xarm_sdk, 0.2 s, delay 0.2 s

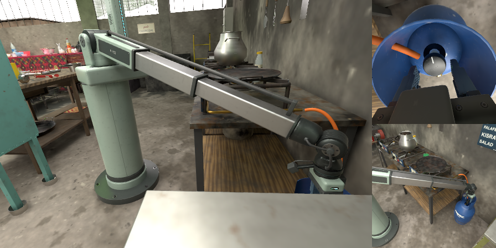R 1134 243 460, 5 5 -100, 67 -75 0, 60. Camera 1225 -344 954, -73 56 -39, 63 77 -6
arm.set_servo_cartesian([1133.8, 243.4, 460.1, -179.9, -4.0, 41.7])
arm.set_gripper_position(541)

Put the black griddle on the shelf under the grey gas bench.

arm.set_servo_cartesian([1112.8, 237.8, 544.5, -177.4, -5.0, 39.6])
